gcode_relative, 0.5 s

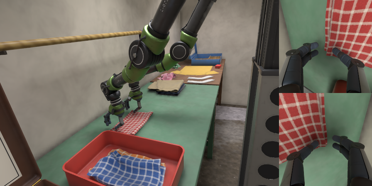R 595 -201 36, 40 -1 -92, 92 -1 40, 36, tips 0 -27 145, 12 26 147, -12 26 146. L 597 21 36, 40 -1 -92, -92 1 -40, 36, tips 0 27 145, 12 -27 146, -12 -26 147. Base. Camera 39 716 521, 44 -84 -33, -90 -43 -10

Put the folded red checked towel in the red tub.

T1 G91 G1 X21.1 Y-0.8 Z5.5 A0.2 B-4.3 C0.0 S36.0
T2 G91 G1 X20.5 Y0.4 Z4.6 A0.2 B-4.6 C0.4 S36.4
